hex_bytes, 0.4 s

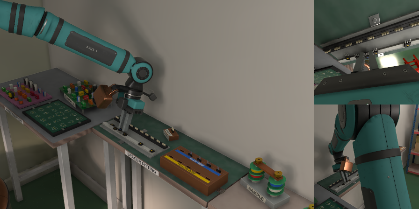R -120 734 1229, -27 94 -21, 62 0 -79, 14. Base. Camera 764, 0 46 89, 100 -1 0

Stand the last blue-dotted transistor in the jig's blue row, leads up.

7E3A1A67C806B107CEE95800800800
